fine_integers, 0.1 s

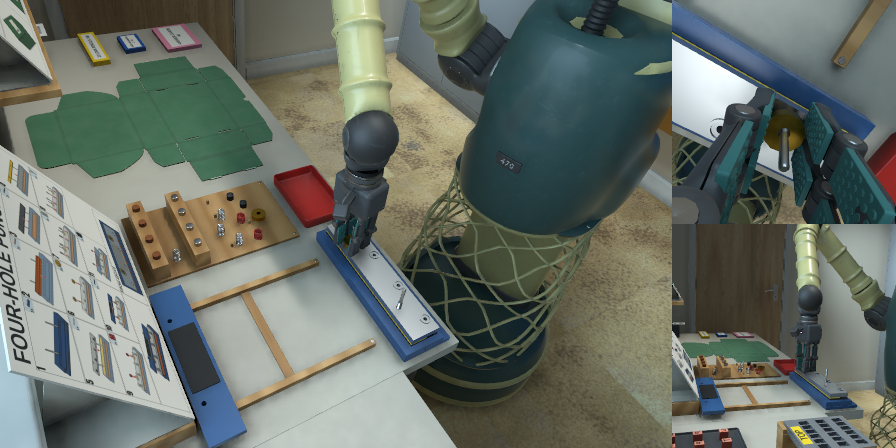R 592 -90 68, -1 0 -100, -2 -100 0, 25. Base. Camera 1132 301 756, -55 -45 -70, -70 71 11
59156,-8953,6845,31388,-282,-176,2520,0,0,0

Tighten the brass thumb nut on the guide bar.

59127,-9007,6825,30305,-7693,-49,1610,-5,4,-1
